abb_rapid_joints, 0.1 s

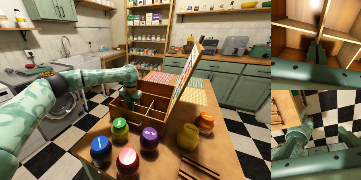R joints 18 127 12 125 164 -103 67, 349 -342 236, -5 0 -100, 0 -100 0, 110. L joints 109 40 -97 82 128 -105 75, 592 251 68, 0 0 -100, 0 -100 0, 3. Torso joints 231. Base. Head 25 30. Camera 196 38 449, 79 37 -50, 42 -91 0
T_ROB_R: MoveAbsJ [18.3,126.7,12.5,125.0,163.8,-102.9,66.8], vmax, fine, tool0;
T_ROB_R: g_MoveTo 110.0;
T_ROB_L: MoveAbsJ [108.5,40.0,-97.5,82.1,127.8,-105.1,74.6], vmax, fine, tool0;
T_ROB_L: g_MoveTo 2.9;
Set_torso [230.6];
Set_base [0.0,0.0,0.0];
Set_head [24.9,29.9];

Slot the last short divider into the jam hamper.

T_ROB_R: MoveAbsJ [18.2,126.8,12.6,125.0,163.9,-102.9,66.8], vmax, fine, tool0;
T_ROB_L: MoveAbsJ [108.3,40.1,-97.5,82.3,127.4,-104.8,74.6], vmax, fine, tool0;
T_ROB_L: g_MoveTo 0.0;
Set_base [0.2,-0.1,0.0];
